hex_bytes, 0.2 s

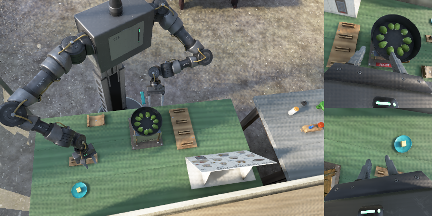R -256 1280 316, 24 91 -34, -82 1 -57, 39. L 102 1236 696, 10 72 -68, -99 4 -10, 69. Base. Camera 1460, 10 87 47, 99 -11 0

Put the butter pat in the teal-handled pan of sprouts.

7EF85C8317E7816812A4C82374781882F7E081F5E4800800800
